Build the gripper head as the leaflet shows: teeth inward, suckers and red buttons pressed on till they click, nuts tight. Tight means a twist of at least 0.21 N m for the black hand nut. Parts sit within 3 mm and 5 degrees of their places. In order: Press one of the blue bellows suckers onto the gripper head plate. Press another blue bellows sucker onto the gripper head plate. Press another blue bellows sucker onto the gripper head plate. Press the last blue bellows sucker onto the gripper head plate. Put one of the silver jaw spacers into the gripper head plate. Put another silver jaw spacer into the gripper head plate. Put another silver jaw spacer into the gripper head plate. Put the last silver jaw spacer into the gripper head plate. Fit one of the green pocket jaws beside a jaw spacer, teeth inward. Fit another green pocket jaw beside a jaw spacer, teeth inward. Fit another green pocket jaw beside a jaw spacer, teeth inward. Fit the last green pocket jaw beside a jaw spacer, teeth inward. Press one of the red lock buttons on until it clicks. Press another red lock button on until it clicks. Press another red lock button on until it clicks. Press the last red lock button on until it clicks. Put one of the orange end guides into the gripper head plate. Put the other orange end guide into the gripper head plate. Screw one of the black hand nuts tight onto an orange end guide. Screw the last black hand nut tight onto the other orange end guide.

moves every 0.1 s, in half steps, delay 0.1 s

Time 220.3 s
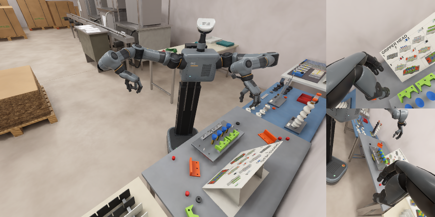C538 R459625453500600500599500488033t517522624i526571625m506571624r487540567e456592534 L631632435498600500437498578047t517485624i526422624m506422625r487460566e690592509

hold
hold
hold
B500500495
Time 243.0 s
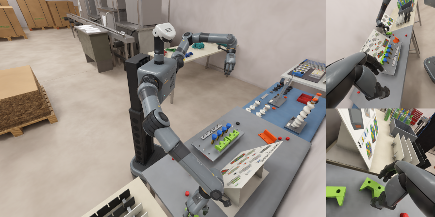C538 R546712312520597489408514463057t517510624i527583625m506584624r487540567e497612364 L629626531500600500510500599047t517485624i526422624m506422625r487460566e557582595

hold
hold
hold
hold
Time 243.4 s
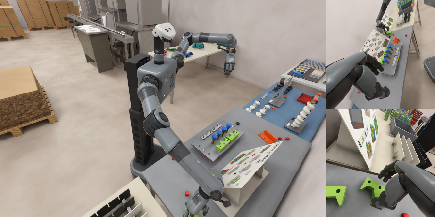C538 R546711312520597489408514462057t517510624i527583625m506584624r487540567e497612364 L629626531500600500510500599047t517485624i526422624m506422625r487460566e557582595

R502500498
hold
hold
hold
R492504508
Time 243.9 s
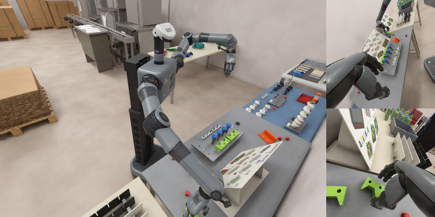C538 R547711312520597489408514462057t517510624i527583625m506584624r487540567e497612364 L629626531500600500510500599047t517485624i526422624m506422625r487460566e557582595

R484508516
R488516512
R496524504
R500532500
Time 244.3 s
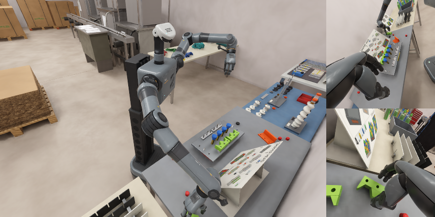C538 R545715314520597489408514463057t517510624i527583625m506584624r487540567e496613364 L629625531500600500510500599047t517485624i526422624m506422625r487460566e557582595

R500538500500500502500
R500532500
R500522500
R500510500
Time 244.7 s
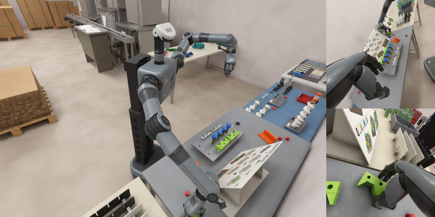C538 R545722314519598489408514462057t517510624i527583625m506584624r487540567e499618365 L629626531500600500510500599047t517485624i526422624m506422625r487460566e557582595

hold
hold
hold
Rt500507500i499495500m500495500
hold
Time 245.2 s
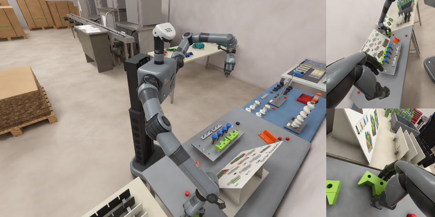C538 R545722314519598489408514462055t517511624i527583625m506583624r487540567e499618365 L629626531500600500510500599047t517485624i526422624m506422625r487460566e557582595

Ri500495500m500495500
Rt500504500i500495500m500495500
Rt500503500i500495500m500495500
Rt500503500i500495500
